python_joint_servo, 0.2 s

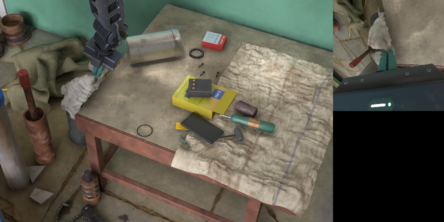R joints 8 73 18 95 -3 20 -23, 794 58 94, -12 28 -95, 39 -87 -31, 2. Camera 172 -1022 1246, 44 51 -74, 76 -65 0
arm.servo_j([0.137, 1.282, 0.313, 1.663, -0.051, 0.349, -0.396])
arm.gripper.move(0.002)

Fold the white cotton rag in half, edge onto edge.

arm.servo_j([0.281, 1.348, 0.394, 1.582, -0.067, 0.458, -0.503])
arm.gripper.move(0.000)
